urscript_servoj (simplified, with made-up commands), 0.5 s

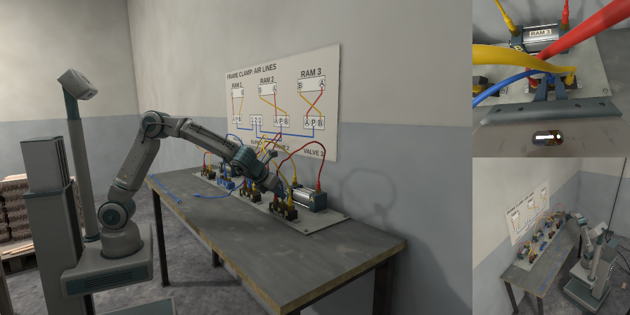R joints 15 25 -21 93 60 46 -81, 655 -231 92, 68 16 -72, 22 -98 -1, 13. Torso joints 288. Base. Camera 227 -1091 429, 29 94 -20, 95 -30 -4
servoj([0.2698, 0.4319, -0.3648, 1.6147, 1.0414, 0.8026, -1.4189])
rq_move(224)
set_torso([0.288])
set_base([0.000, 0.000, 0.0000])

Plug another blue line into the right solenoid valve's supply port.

servoj([0.2732, 0.4403, -0.3575, 1.6210, 1.0529, 0.7919, -1.4324])
rq_move(255)
set_base([0.000, 0.000, -0.0002])
